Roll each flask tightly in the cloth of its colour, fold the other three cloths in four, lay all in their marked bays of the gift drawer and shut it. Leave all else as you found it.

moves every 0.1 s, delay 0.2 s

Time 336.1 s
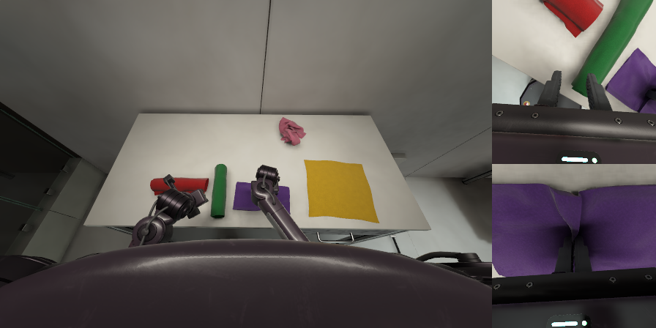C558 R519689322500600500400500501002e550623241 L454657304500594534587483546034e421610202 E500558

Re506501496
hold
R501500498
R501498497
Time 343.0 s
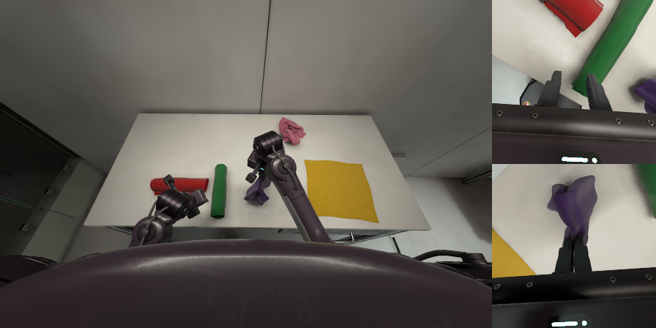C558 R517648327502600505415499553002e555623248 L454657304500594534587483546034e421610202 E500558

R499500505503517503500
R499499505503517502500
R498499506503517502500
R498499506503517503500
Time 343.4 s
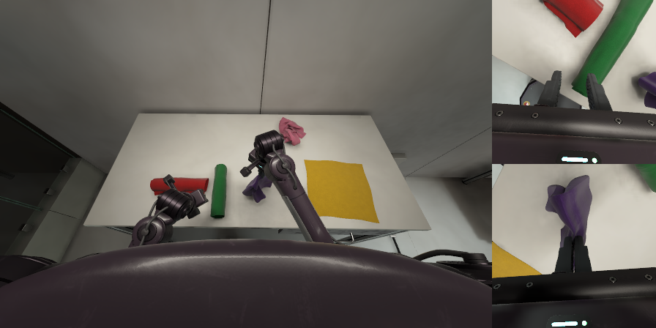C558 R516648330500600509433494574002e556622250 L454657304500594534587483546034e421610202 E500558

R498499506503517503500
R498499506503518503500
R498500506503518503500
R497499506503517503500
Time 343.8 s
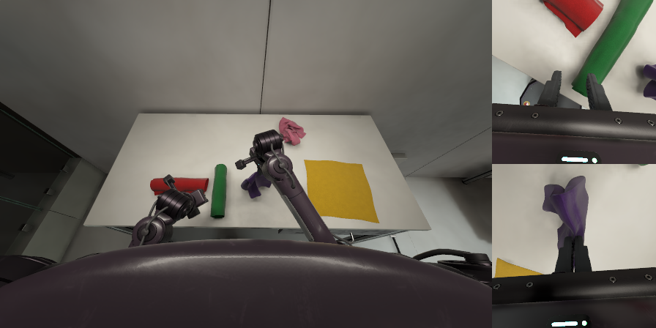C558 R515648333499599513456488589002e558622252 L454657304500594534587483546034e421610202 E500558

R497499507503517503500
R496500507503516503500
R496500506503516502500
R497499505502514502500
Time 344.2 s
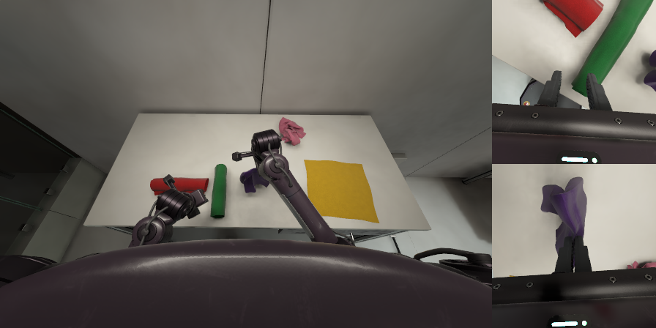C558 R513648337499598518481482597002e559621254 L454657304500594534587483546034e421610202 E500558

R499499504502511502500
R499499502501507501500
R500499501501504501500
R500499500
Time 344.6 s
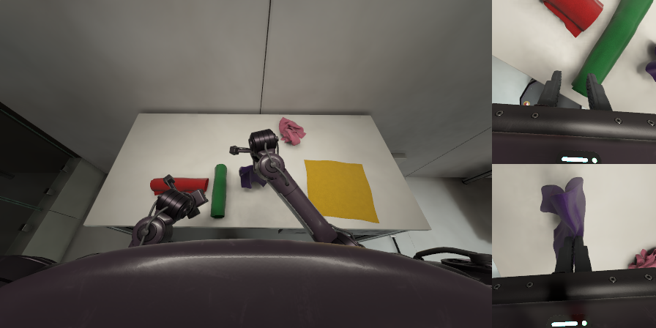C558 R512648339500598520498480598002e560621257 L454657304500594534587483546034e421610202 E500558

R500499499
hold
hold
hold
hold
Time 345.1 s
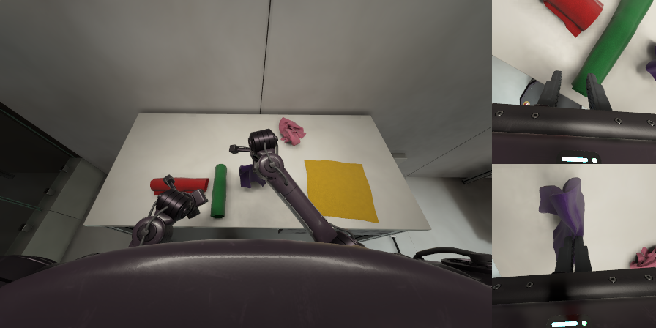C558 R512648339500598521500479598002e560621257 L454657304500594534587483546034e421610201 E500558

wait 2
B499500500
B490500500
B475500500
B462500499
B458500499
B463500500
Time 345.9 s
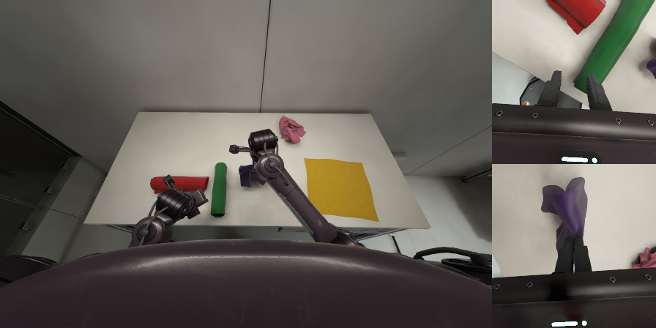C559 R512649337500598520500480598002e560620250 L454657302500594534587483547034e420609195 E500558

B477500500
hold
hold
hold
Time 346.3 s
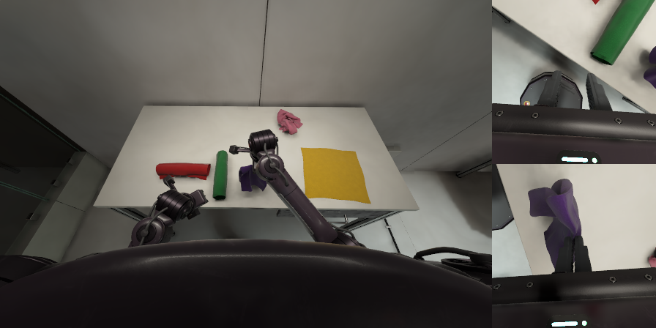C557 R512647341500598522500478598002e560621262 L454657307500594535587482546034e421611207 E500558

hold
hold
hold
hold
